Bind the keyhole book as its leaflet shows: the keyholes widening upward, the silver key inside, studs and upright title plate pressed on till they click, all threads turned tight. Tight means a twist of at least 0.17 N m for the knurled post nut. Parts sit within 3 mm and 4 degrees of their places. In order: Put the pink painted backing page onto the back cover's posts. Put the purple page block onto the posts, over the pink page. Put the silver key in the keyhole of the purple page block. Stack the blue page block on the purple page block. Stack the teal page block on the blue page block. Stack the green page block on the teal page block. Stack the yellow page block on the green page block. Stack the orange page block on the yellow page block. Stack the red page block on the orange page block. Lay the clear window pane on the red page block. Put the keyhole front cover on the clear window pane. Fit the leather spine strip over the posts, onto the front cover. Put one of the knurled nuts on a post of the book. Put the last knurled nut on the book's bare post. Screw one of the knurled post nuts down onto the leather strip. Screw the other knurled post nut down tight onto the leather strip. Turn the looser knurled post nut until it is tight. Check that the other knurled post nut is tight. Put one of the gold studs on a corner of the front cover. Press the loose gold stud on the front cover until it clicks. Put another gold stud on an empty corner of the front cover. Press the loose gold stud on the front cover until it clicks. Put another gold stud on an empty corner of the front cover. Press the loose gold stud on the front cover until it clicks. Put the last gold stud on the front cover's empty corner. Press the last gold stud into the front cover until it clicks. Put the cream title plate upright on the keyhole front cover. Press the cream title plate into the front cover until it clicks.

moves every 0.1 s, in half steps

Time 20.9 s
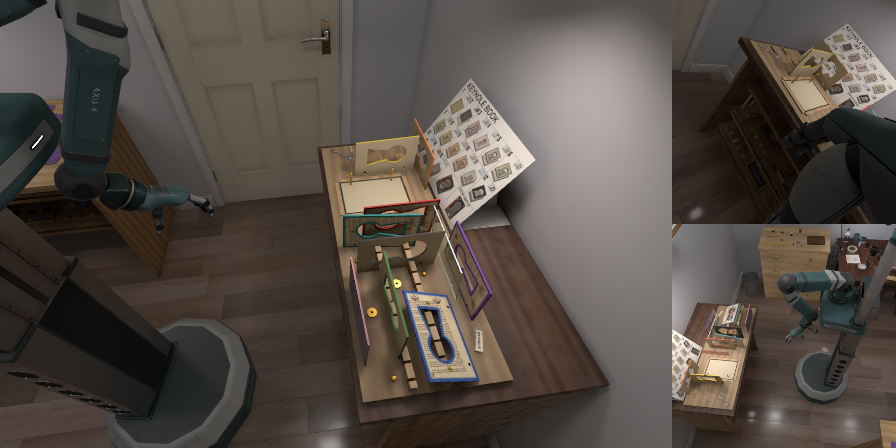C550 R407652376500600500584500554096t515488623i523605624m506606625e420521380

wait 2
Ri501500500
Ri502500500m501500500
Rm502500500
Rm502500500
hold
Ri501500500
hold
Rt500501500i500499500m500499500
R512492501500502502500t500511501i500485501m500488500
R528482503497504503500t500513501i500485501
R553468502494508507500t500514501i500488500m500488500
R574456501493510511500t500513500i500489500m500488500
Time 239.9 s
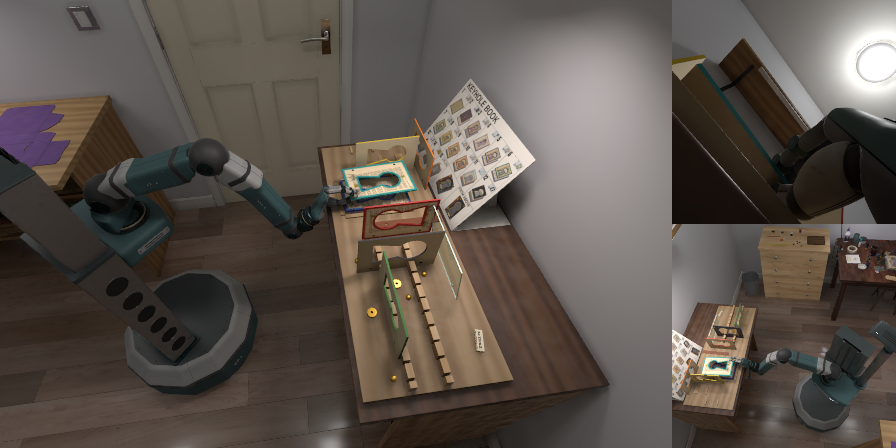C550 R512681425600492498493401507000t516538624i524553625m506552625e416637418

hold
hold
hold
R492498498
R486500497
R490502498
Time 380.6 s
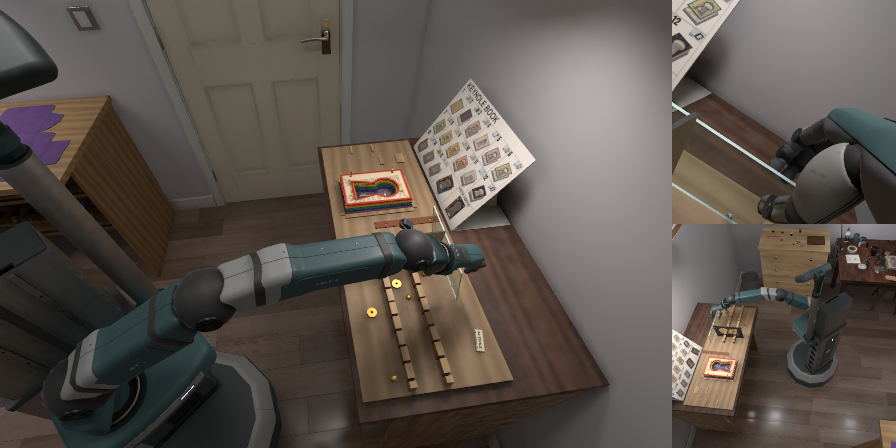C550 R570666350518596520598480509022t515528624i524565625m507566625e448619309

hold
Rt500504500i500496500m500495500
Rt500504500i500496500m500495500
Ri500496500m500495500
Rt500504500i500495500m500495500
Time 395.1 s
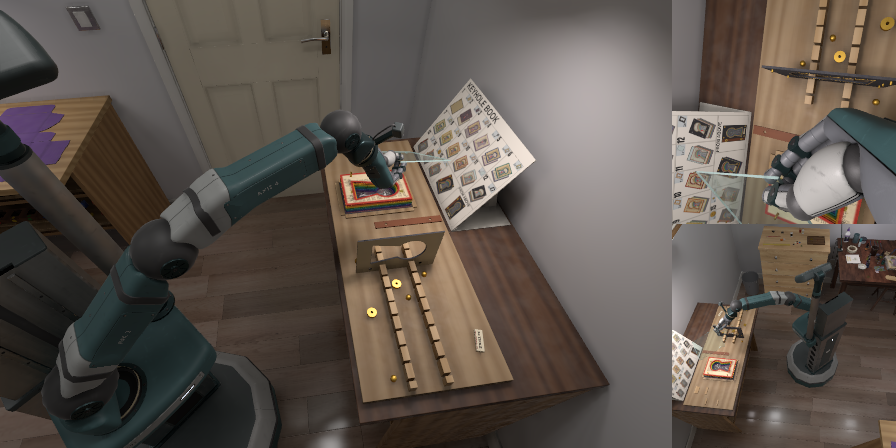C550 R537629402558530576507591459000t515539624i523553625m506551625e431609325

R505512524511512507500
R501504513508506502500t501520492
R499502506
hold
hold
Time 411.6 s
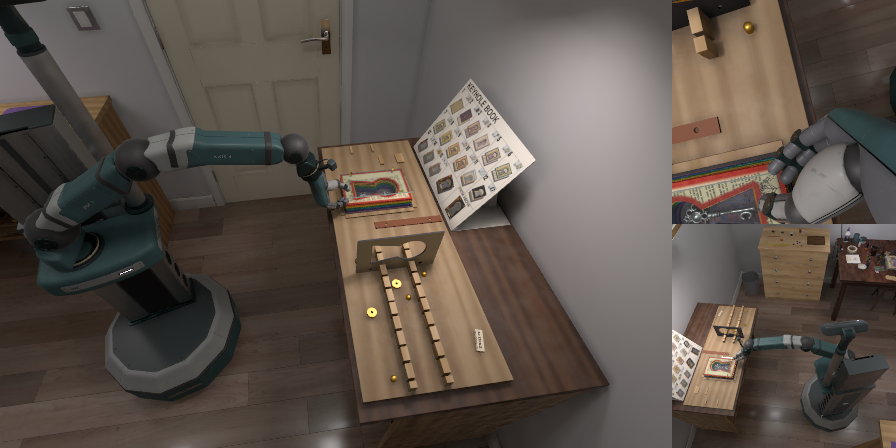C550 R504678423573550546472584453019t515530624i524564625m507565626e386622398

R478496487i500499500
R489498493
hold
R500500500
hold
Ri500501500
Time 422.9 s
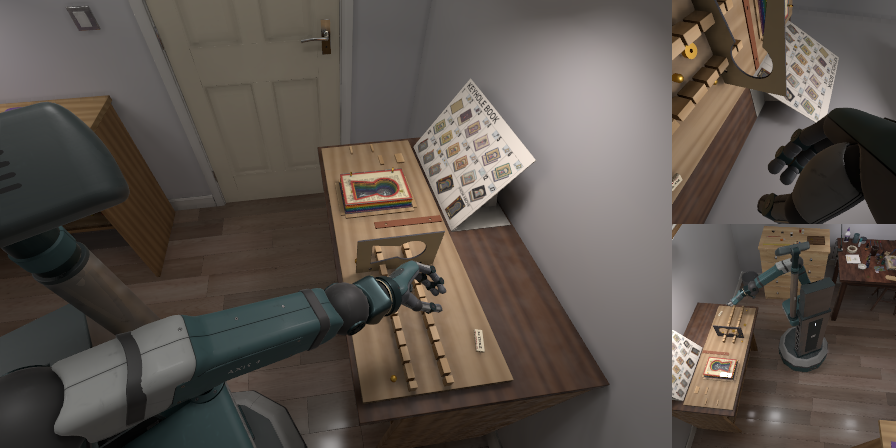C550 R546648324580558485521497598021t515529624i524565625m506565625e430584260

R498498501 B500500560
B500500567
R500500500 B500500569
R500500502 B500500566
B500500559
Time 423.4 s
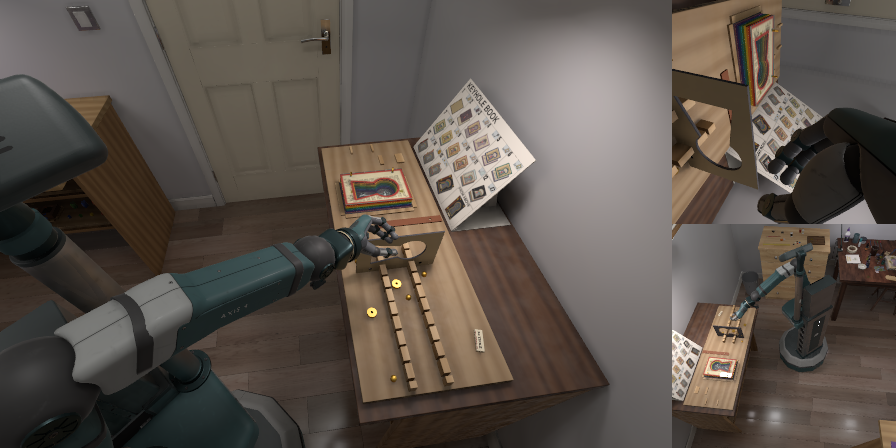C550 R526647357581558504497497600021t515529624i524565625m506565625e429584267

B500500546
R500500498 B500500531
B500500514
R501500496
hold
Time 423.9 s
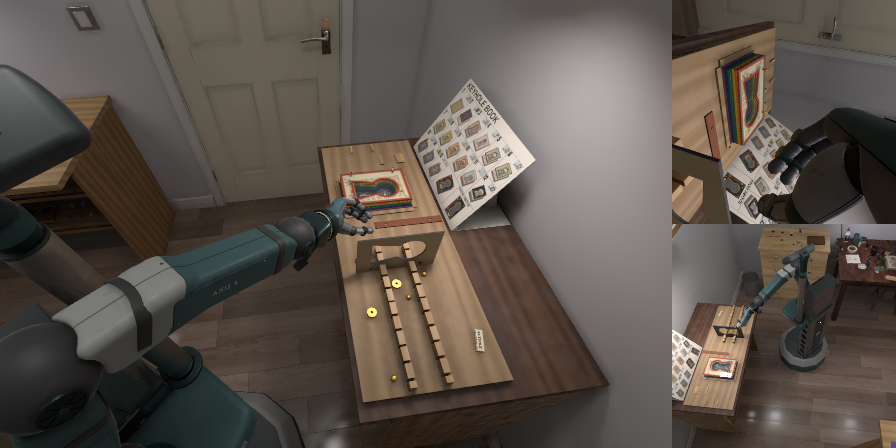C550 R516648369581558512487497599021t515529624i524565625m506565625e428584270

hold
hold
R488500507499500504500
R478500515498498508500
R473500518498498510500
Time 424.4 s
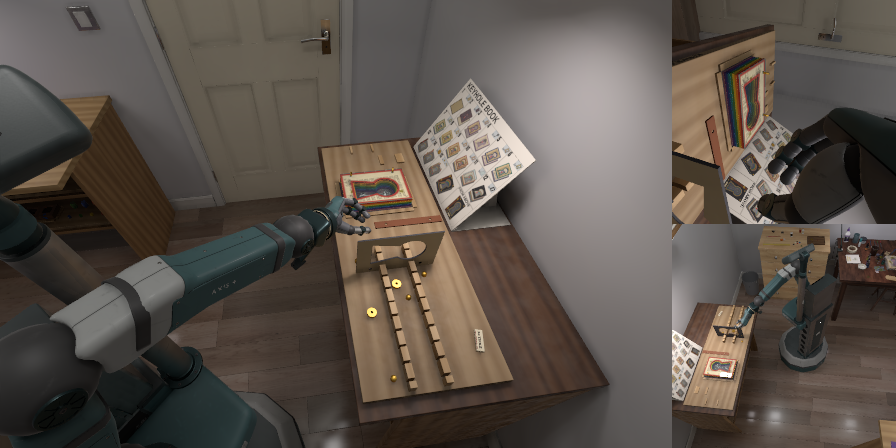C550 R514648370579560512486497599021t515529624i524565625m506565625e428584270

R475500517500498510500
R485500511
R495500505500500502500
hold
R498500501
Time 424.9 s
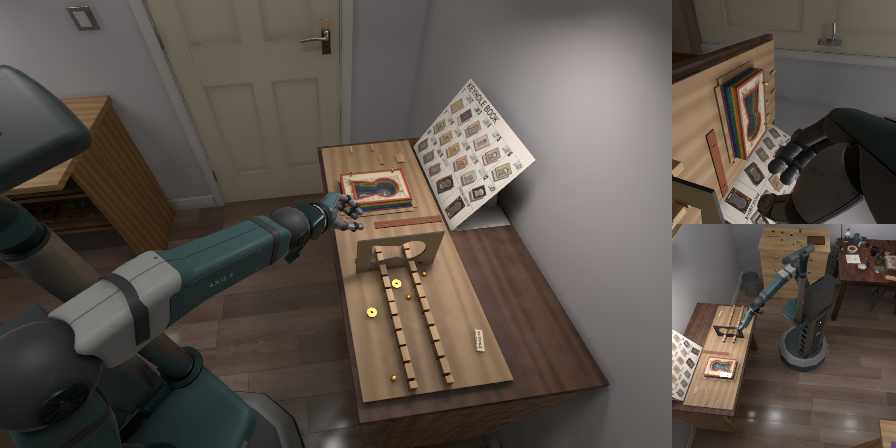C550 R511648373576564512486497599021t515529624i524565625m506565625e427584271

hold
hold
R500500500500500500500
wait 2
B504500501
B514500501
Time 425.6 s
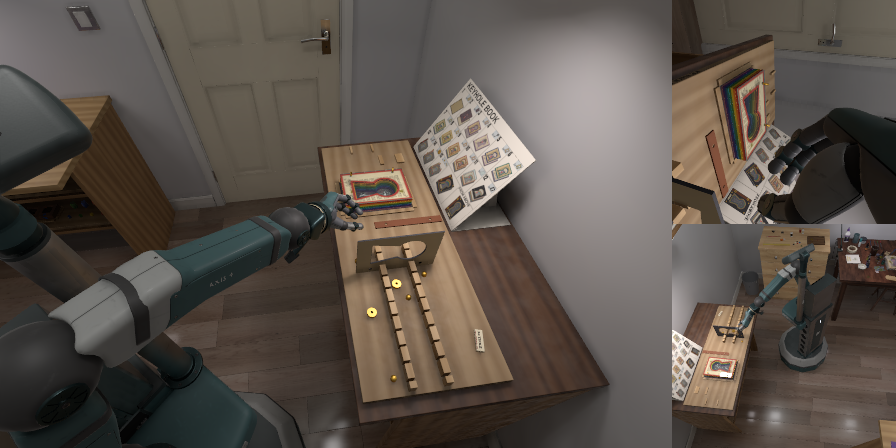C550 R511648373576564513486497599021t515529624i524565625m506565625e428584271

B525500500
B526500500
B516500500
hold
hold
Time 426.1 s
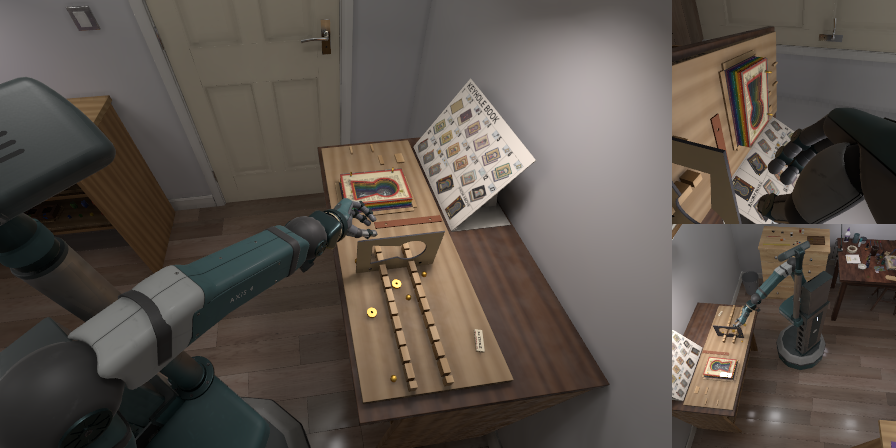C550 R518648368576564513486497599021t515529624i524565625m506565625e435584266

hold
hold
hold
R500518500t500499500i500501500m500501500
R500538498
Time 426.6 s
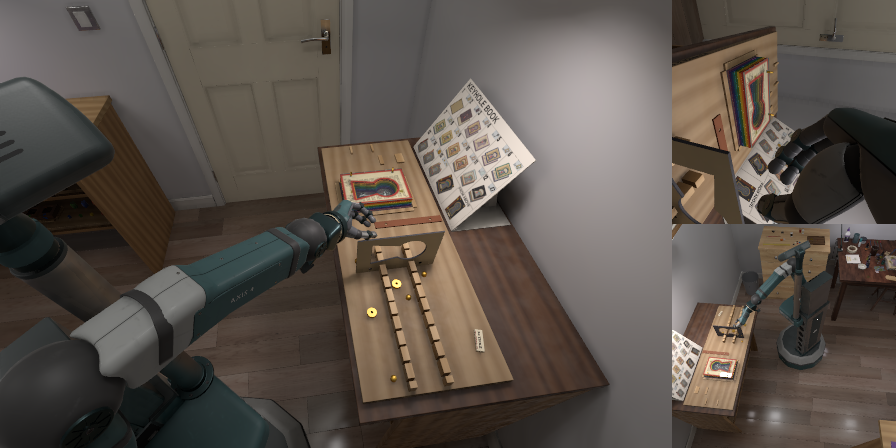C550 R518650368576564513486497599021t515529624i524565625m506565625e435584266

R500548500
R498544500
R498536500
R499532498
R500528500
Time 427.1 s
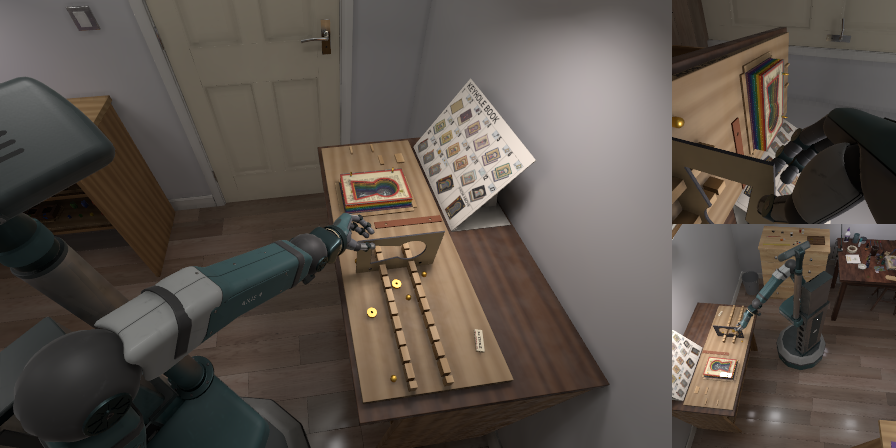C550 R518661368576564513486497599022t515528624i524566625m506566625e438586269

R500524500
R500516500
hold
hold
Rt500505500i500495500m500495500
hold
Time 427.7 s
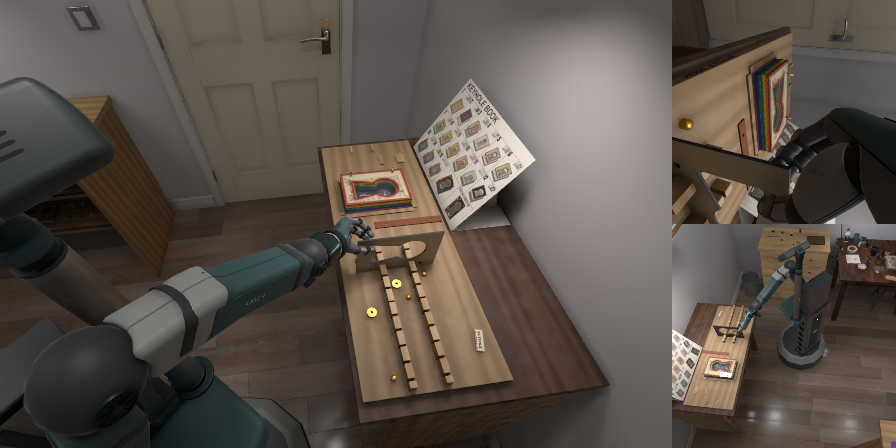C550 R518664368576564513486497599020t515529624i524565626m506565625e439586271

Rt500505500i500494500m500495500
Rt500505500i500494500m500495500
Rt500504500i500494500m500495500
Rt500505500i500494500m500495500
Rt500505500i500494500m500495500
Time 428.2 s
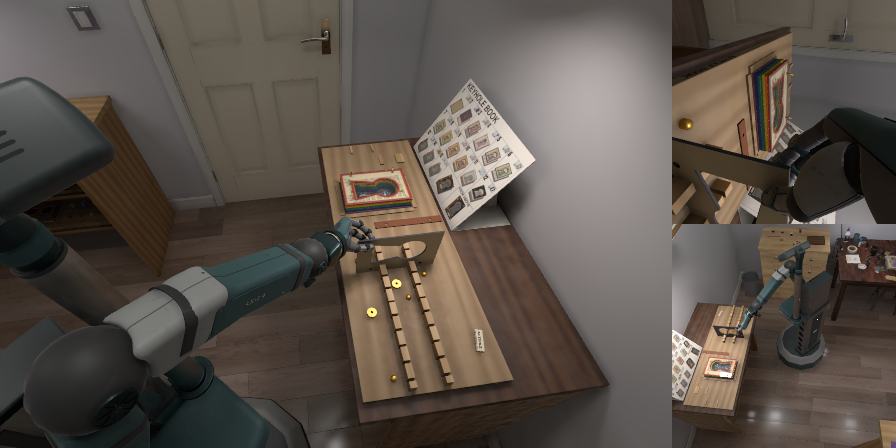C550 R518664368576564513486497599004t515537625i524555626m506556625e439586271

Rt500505500m500495500
Rt500504498i499496498m500499499
Rt501512496i498493497m500497498
Rt502519492i497491496m499494496
Rt502520492i497490496m499492496
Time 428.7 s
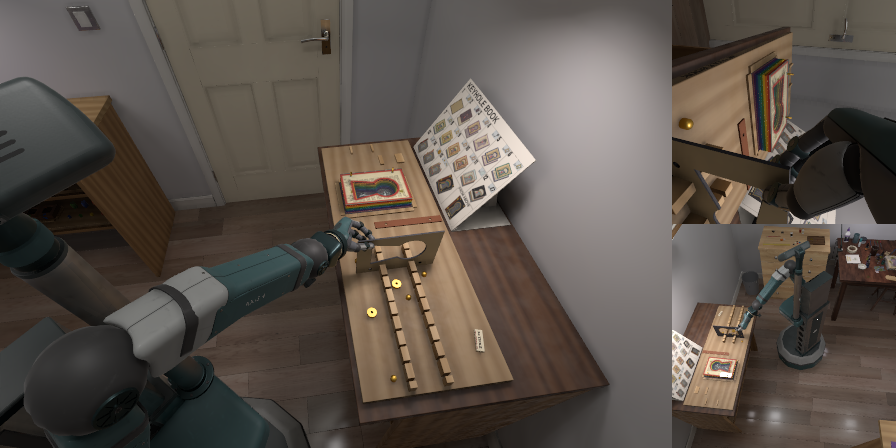C550 R518664368576564513486497599000t515539624i524553626m506553625e439586271

Rt502520492i497489496
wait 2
R498482500
R498466500
R498456500
R500452500
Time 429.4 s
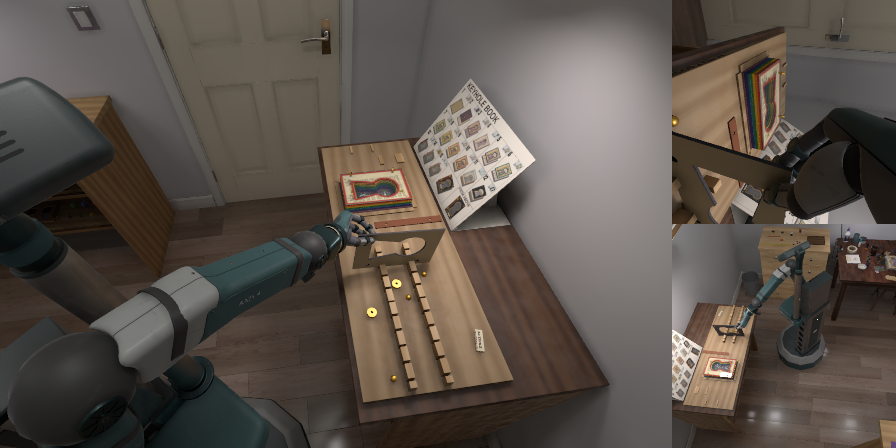C550 R518657367576564513486497599000t515539624i524553626m506553625e437585269

R500442500
R500430500
R500414500
R500410500
R500422500
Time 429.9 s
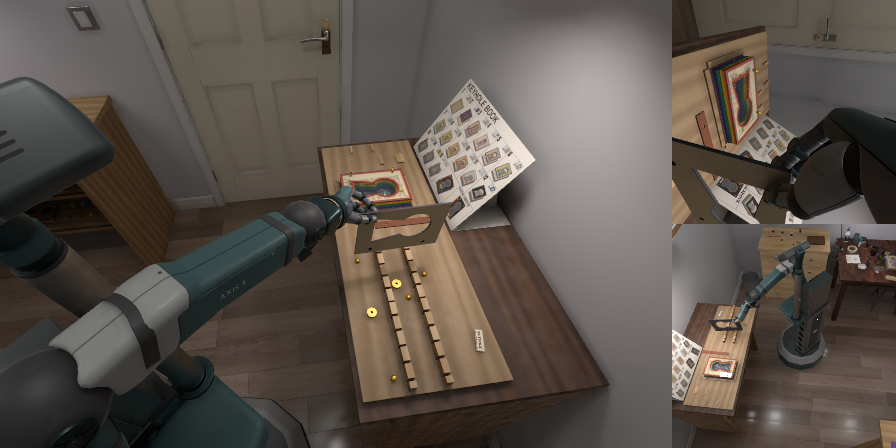C550 R518636368576564513486497599000t515539624i524552626m506554625e434583264

R500446500
R500472500
hold
hold
hold
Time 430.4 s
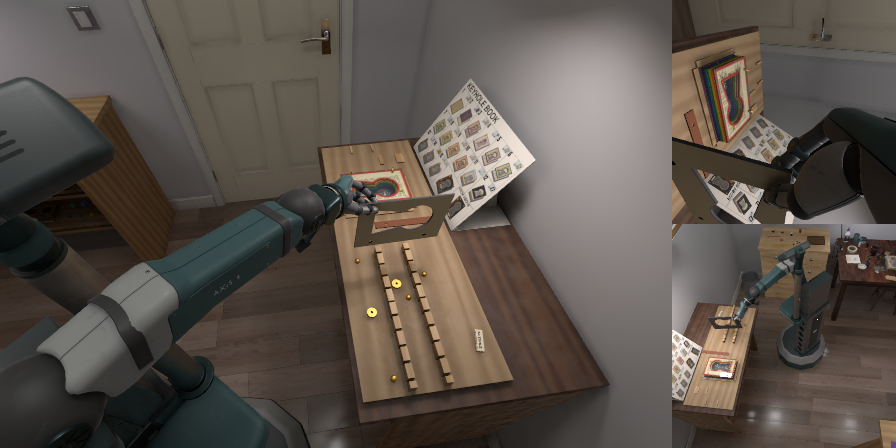C550 R518631368576564513486497599000t515539624i524552626m506554625e433583263

hold
hold
R502500499
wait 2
R500498498
hold
R500500500502500500500
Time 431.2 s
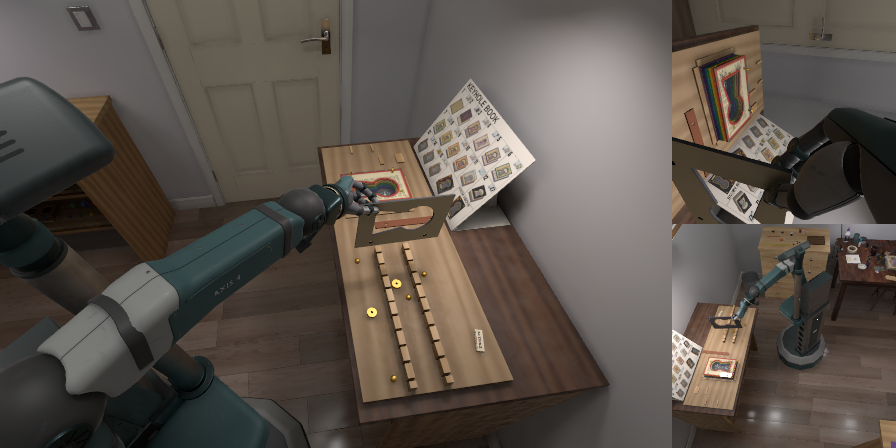C550 R518631367576564513486497599000t515539624i524552626m506554625e433583263

R505502505506502499500
R507506512514506501500
R514512520522508501500
R517514525528510503500
R520518527532510504500
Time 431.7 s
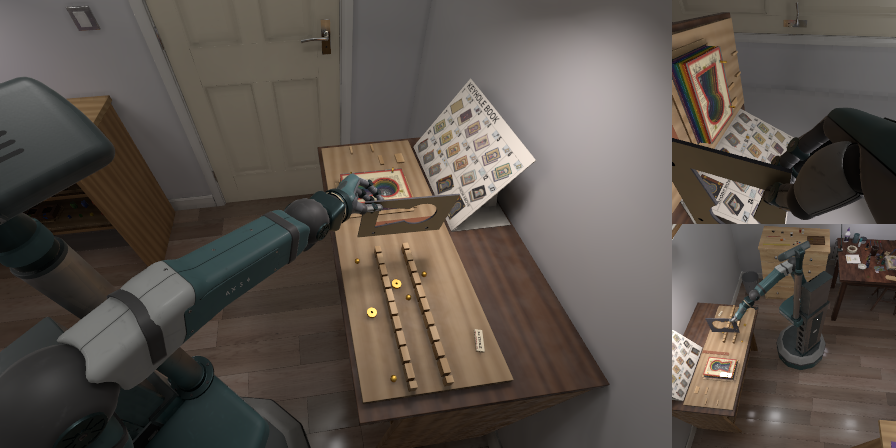C550 R522634373575563519493479598000t515539624i524552626m506554625e435584265

R520518529534510504500
R520518529536508502500
R518518529536506502500
R518518529534506504500
R520518529534504504500
